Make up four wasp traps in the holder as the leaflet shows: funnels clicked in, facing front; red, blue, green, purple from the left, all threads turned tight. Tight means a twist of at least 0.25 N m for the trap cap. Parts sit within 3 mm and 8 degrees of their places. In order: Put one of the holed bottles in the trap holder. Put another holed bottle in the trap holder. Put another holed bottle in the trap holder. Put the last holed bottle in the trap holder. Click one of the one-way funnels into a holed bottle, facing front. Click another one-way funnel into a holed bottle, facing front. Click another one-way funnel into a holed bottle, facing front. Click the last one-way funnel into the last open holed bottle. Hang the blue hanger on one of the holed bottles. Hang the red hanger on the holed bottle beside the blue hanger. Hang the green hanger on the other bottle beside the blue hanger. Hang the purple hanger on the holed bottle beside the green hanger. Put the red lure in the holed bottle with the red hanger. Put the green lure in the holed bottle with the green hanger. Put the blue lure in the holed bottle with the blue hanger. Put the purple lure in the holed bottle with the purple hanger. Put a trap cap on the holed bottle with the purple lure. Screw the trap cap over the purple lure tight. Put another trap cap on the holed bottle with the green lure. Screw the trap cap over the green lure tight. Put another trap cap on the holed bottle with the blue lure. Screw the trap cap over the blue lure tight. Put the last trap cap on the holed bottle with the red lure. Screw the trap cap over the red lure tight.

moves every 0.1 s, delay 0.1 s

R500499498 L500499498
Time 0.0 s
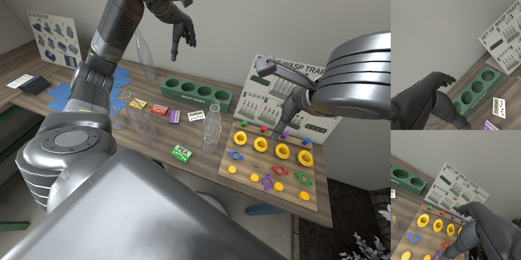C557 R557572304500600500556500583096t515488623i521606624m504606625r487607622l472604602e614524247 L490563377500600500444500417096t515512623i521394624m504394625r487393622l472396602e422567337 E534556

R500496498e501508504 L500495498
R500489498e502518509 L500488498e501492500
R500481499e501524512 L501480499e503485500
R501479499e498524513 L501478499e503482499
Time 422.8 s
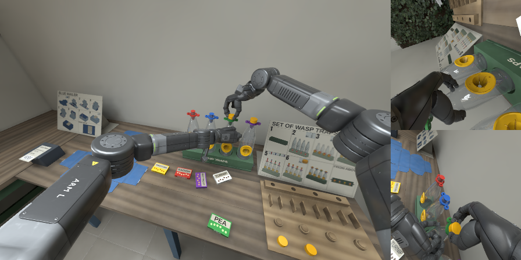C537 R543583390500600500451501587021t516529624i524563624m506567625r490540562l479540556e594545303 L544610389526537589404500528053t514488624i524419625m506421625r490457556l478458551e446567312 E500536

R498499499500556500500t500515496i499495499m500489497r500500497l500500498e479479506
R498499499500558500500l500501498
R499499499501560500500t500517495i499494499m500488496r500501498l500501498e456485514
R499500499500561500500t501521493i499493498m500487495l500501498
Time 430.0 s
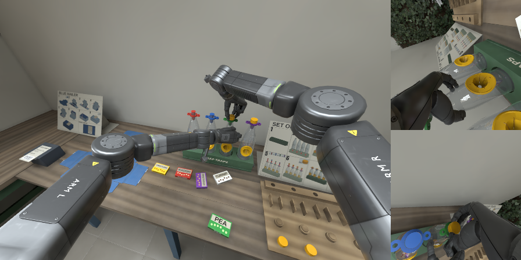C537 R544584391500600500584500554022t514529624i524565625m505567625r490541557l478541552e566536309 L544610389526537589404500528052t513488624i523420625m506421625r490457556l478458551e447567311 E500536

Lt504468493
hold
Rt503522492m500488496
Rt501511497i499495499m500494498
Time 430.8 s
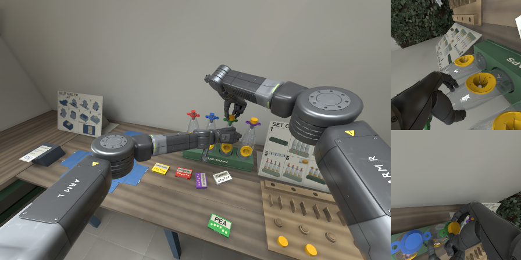C537 R543584391500600500585500553026t514527624i524567625m506568625r490543556l478542551e565536309 L544610389526537589404500528052t514488624i523419625m506421625r490457556l478458551e447567311 E500536

R499499499500470500500t500497500i500503500m500503500
R500499498500456500500t500494500i500506500m500505500r500500503l500500502
R500498498500450500500i500504500m500503500r500497506l501498505
R500498498501449500500r500499504l501497506e545505487
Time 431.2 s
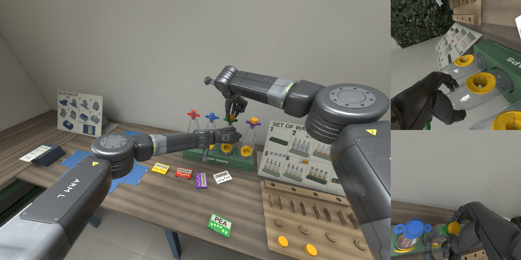C537 R543584391500600499563501578033t514524624i524571625m506572625r490543557l478542551e575534307 L544610389526537589404500528052t514488625i523419625m506421625r490457556l478458551e447567311 E500536

R500499499501449500500m501500500r500498505l500499503
R499499499500449501500t501499500r500499505l500500502
R499499499500449501500r500498503l500500502
R499499499500450501500r500500502
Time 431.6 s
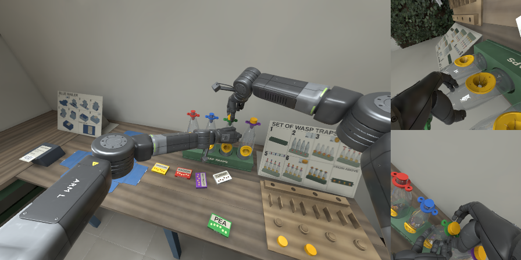C537 R543584391501600499501501600038t514520624i524573625m506573625r490540564l478540556e590537303 L544610389526537589404500528052t514488625i523419625m506421625r490457556l478458551e447567312 E500536

R499499499500450500500e502521502
R499499499501460500500l501500501
R498498499501477500500r500500501
Rl500499501
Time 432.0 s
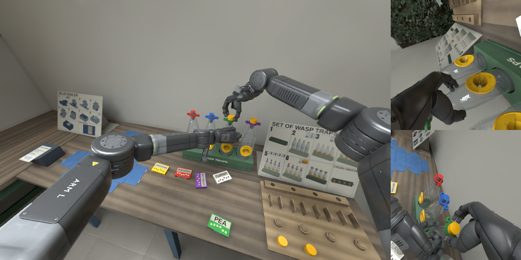C537 R543584391500600500443501582038t515520624i524573625m507573625r490540565l478540558e593545303 L544610389526537589404500528052t514488625i523419625m506421625r490457556l478458551e446567311 E500536

Rl500499501
hold
R500499498
hold
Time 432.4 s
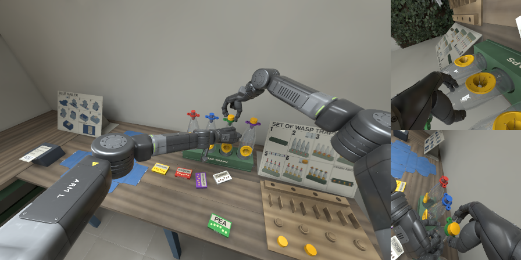C537 R543584391500600500437500578038t515520624i524573625m507573625r490540566l479539560e593546303 L544610389526537589404500528052t514488625i523419625m506421625r490457556l478458551e446567312 E500536

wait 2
R500499499
R501498499t500502500i500499500m500498500
Rt500508500i500493500m500492500
R500498499t500511500i500490500m500489500
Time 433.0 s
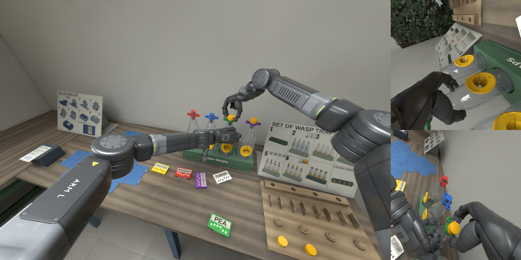C537 R544584391501600500437500578037t515520624i524573625m507573625r490540566l479539560e593546303 L544610389526537589404500528052t514488625i523419625m506421625r490457556l478458551e447567311 E500536

Rt500507500m500496500
Rt501508498i499499499m500497498r500500499l500500499
Rt502521493i498494498m499492496r500500497l501500497
Rt503532486i498487495m499486493
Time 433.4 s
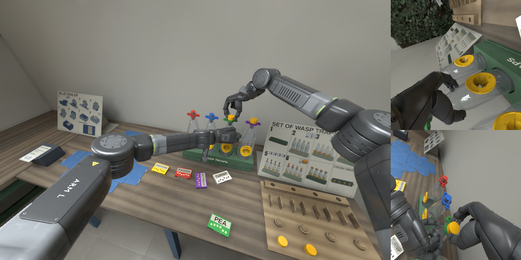C537 R544584391500600500438500578025t515527625i524566625m507566625r490540566l478539559e593546303 L544610389526537589404500528052t514488625i524419625m506421625r490457556l478458551e447567311 E500536

Rt503530487i498485495m499485493r500500497l501501497
Rt503530488i498482495m499482493r500500497l501501497
Ri498483495r500500497
Rr500500497l500500498
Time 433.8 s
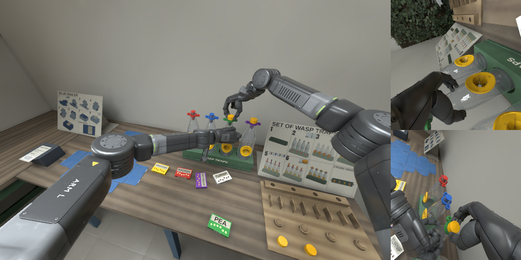C537 R544584391501600500437500578022t515530623i524567625m506566624r490540562l479540556e593546303 L544610389526537589404500528053t515488625i523419625m506422625r490457556l478458551e446567311 E500536

Rt503531487m500484493r500500497l500500498
hold
Rr500501498l500501498
R499499499500504501500
